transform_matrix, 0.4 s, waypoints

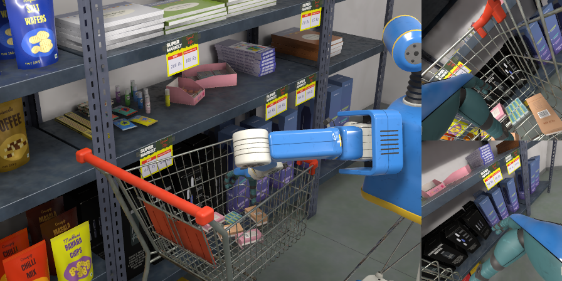R 491 -48 759, 56 66 -50, 60 -74 -31, 96, tips 15 -12 123, 21 106 124, 4 106 125. L 521 240 699, 15 0 -99, -99 1 -15, 96, tips 15 12 123, 21 -106 124, 4 -106 125. Base. Camera -617 1525 1728, 64 -64 -43, -71 -71 -1
right matrix: 0.578 0.595 0.558 0.491 0.126 -0.741 0.659 -0.048 0.806 -0.311 -0.503 0.759; gripper: 0.096; thumb: 0.015 -0.012 0.123; index: 0.021 0.106 0.124; middle: 0.004 0.106 0.125
left matrix: -0.012 -0.989 0.150 0.521 -1.000 0.013 0.004 0.240 -0.006 -0.149 -0.989 0.699; gripper: 0.096; thumb: 0.015 0.012 0.123; index: 0.021 -0.106 0.124; middle: 0.004 -0.106 0.125
base: 0.000 0.000 0.000

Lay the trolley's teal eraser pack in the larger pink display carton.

right matrix: 0.577 0.596 0.558 0.490 0.125 -0.740 0.660 -0.048 0.807 -0.311 -0.502 0.759
left matrix: -0.013 -0.999 0.043 0.539 -1.000 0.013 0.001 0.231 -0.001 -0.043 -0.999 0.605
